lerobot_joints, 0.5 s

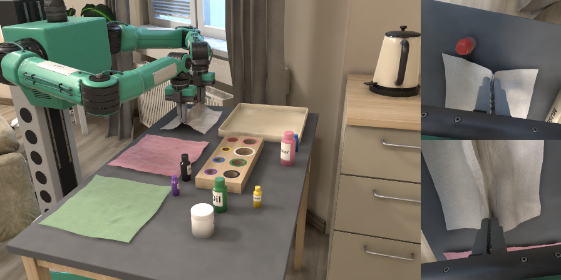R joints 83 10 -87 97 -98 92 -10, 514 68 853, 1 1 -100, 99 10 1, 3. L joints 78 59 -81 119 84 -92 -25, 494 274 854, -1 0 -100, 100 9 -1, 3. Torso joints 540. Base. Camera 1170 -1102 1355, -39 83 -41, 91 41 -4
{"right_j1.pos": 82.7, "right_j2.pos": 10.4, "right_j3.pos": -87.2, "right_j4.pos": 96.8, "right_j5.pos": -97.5, "right_j6.pos": 91.8, "right_j7.pos": -9.7, "right_grip.pos": 3, "left_j1.pos": 77.5, "left_j2.pos": 58.9, "left_j3.pos": -80.9, "left_j4.pos": 119.4, "left_j5.pos": 83.8, "left_j6.pos": -92.0, "left_j7.pos": -24.9, "left_grip.pos": 3, "t1.pos": 540.3, "forward.pos": 0.0, "left.pos": 0.0, "turn_left.pos": 0.0}

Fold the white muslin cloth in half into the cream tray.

{"right_j1.pos": 85.8, "right_j2.pos": 10.3, "right_j3.pos": -84.6, "right_j4.pos": 97.0, "right_j5.pos": -94.1, "right_j6.pos": 94.8, "right_j7.pos": -9.4, "right_grip.pos": 0, "left_j1.pos": 81.0, "left_j2.pos": 58.7, "left_j3.pos": -78.1, "left_j4.pos": 119.6, "left_j5.pos": 88.2, "left_j6.pos": -96.2, "left_j7.pos": -24.5, "left_grip.pos": 2, "t1.pos": 540.4, "forward.pos": 0.0, "left.pos": 0.0, "turn_left.pos": 0.0}
